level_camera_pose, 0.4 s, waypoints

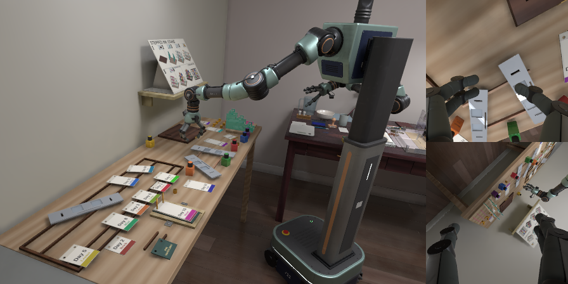R 586 364 1622, -86 50 -10, -34 -72 -61, 126, tips 0 -75 146, 12 74 147, -12 74 147. L -80 535 1313, 0 100 0, 81 0 59, 57, tips 0 37 135, 12 -36 136, -12 -37 137. Base. Camera 615, 2 39 92, 100 -5 0
R647591656414550490466428439126t500500500i500500500m500500500 L480634578500600500581500559057t500500500i500500500m500500500 B500500500

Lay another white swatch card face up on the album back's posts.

L503632608500600500560500580056
